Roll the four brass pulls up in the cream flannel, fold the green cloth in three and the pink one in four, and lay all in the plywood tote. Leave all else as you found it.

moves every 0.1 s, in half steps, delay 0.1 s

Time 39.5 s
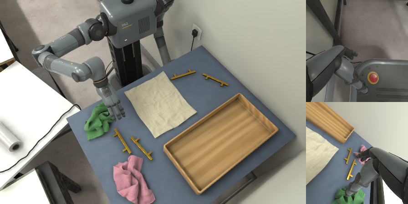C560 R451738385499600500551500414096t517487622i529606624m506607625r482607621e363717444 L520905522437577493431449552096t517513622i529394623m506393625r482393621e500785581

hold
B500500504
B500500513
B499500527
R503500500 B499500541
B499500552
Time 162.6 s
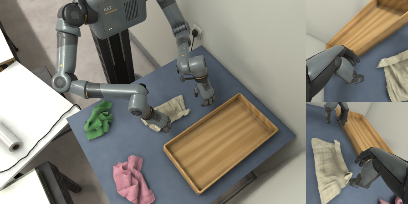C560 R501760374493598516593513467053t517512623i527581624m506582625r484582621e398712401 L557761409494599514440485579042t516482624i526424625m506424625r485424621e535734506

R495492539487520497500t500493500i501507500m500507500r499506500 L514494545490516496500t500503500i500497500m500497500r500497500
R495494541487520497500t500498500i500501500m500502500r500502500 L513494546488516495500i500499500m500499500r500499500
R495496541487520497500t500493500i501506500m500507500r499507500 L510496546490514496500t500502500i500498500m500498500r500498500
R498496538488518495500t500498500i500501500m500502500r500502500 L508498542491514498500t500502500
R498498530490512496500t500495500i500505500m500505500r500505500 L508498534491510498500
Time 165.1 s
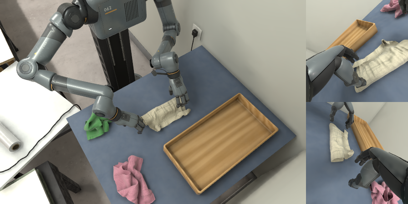C560 R466761368500600500600500491058t517510624i527584625m506585624r484585621e364696408 L521763407500600500451500587068t517495624i527411625m506411625r484411621e521742514

R450510469500478500500t500508500i500497500m500498500r500496500 L443512471500498500500t500502500i500498500r500498500e490498467
R454510473500480500500t500501500i500499500m500499500 L459518480e503496476
R462510477500482503500t501507500i500494500m500497500r500497500 L474522485e509494487
R469510483500486503500t500499500i500498500 L484524491e508496494
R479506487500490500500t500504500i500498500m500499500 L493522496
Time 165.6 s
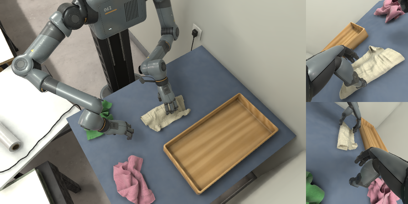C560 R454763361500600500600500509048t517516624i527579625m506582624r484581621e362694408 L510768401500600500450500587071t517497624i528409625m506410625r483409621e521741507

R488504495500494500500t500497500m500498500 L497512500
R497500500
hold
hold
L499512501
L497522503500502500500
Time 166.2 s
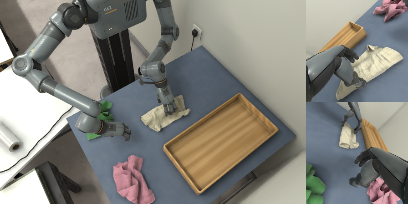C560 R452764360500600500599500511050t517514624i527580625m506580624r484581621e362694408 L510770401500600500451500587071t517497624i528409625m506410625r483409621e520741508

L497524503500504500500
L499522501500506500500
L500524500
L500522500
L500512500
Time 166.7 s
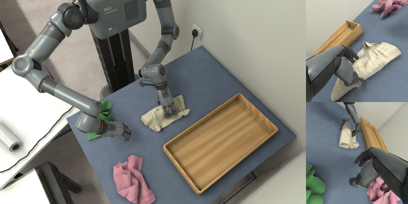C560 R452764360500600500599500511050t517514624i527580625m506580624r484581621e362694408 L510776401500600500453500588071t517497624i528409625m506410625r483409621e520741510

hold
hold
L501502501
L500504500
L500506500
L500506500
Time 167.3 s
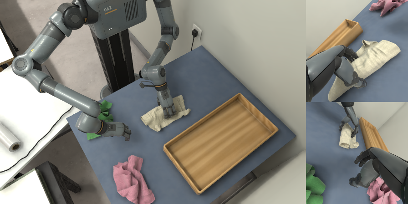C560 R452764360500600500599500511050t517514624i527580625m506580624r484581621e362694408 L510778401500600500453500588071t517497624i528409625m506410625r483409621e520741510

L500506500
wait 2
Lt500499500i500502500m500502500r500502500
Li500501500m500501500r501506500
Lt500492500i500505500m500503499
Lt500501500i500501500m500500499r500501500
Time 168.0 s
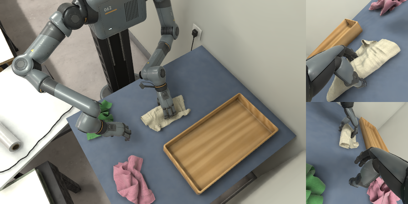C560 R452764360500600500599500511050t517514624i527580625m506580624r484581621e362694408 L510780401500600500453500588070t517497624i527410625m506411625r484411621e520741510

Lt500494500i500505500m500503500r500503500
Lt500494500i500505500m500504500r500504500
Lt500491500i500506500
Lt501486499i499509500m500506500r500504500
Lm500506500r500505500
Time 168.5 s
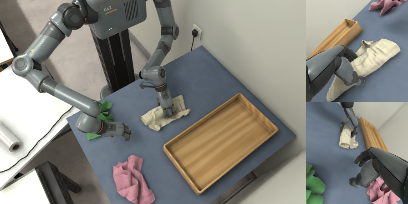C560 R452764360500600500599500511050t517514624i527580625m506580624r484581621e362694408 L510780401500600500453500588055t517488624i527418625m506415624r484418621e520741510

Li500506500m500507500r501507500
Lt500495499i500505499m500506500r501507500
Lt500498499i500504499m500502500r500503500
Lt500502500i500501500m500499500r500498500
Lt500504500i500497500m500497500r500495500
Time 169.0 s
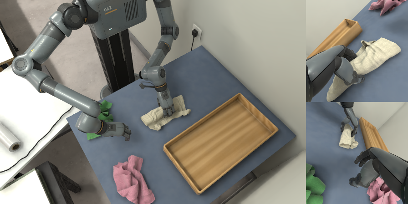C560 R452764360500600500599500511050t517514624i527580625m506580624r484581621e362694408 L510780401500600500453500588045t517484623i526422624m506423624r485424621e520741510

Lm500497500
Lt500503500r500497500
Lt500499500i500501500m500500501r500502500
Lt500494500i500503500m500502500r501506500
Lt500488499i500506500m500503500
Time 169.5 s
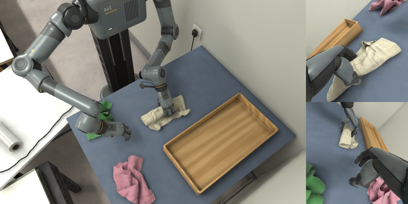C560 R452764360500600500599500511050t517514624i527580625m506580624r484581621e362694408 L510780401500600500453500588050t517486624i527420625m506420625r485421621e520741510

Lt500485498i499508499m500504499
Lt501485498i499508499m500505499r500503500
Lt501483497i499510499m500505499
Lt501481496i499511498m500505499
Lt501479496i499512498m500506499r500504499
Li499513498
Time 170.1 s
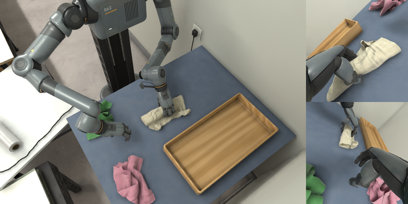C560 R452764360500600500599500511050t517514624i527580625m506580624r484581621e362694408 L510780401500600500453500588044t517482623i526422625m506422624r485424622e520741510

Lt502478495
Lm500507499
Li499513498
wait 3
L499494501
L499490501
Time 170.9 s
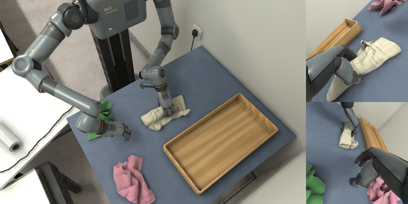C560 R452764360500600500599500511050t517514624i527580625m506580624r484581621e362694408 L509779401500600500453500588043t517482624i526422625m506423625r485424621e520742510

L500482500
L500476500
L500474500
L500474500
L503474500
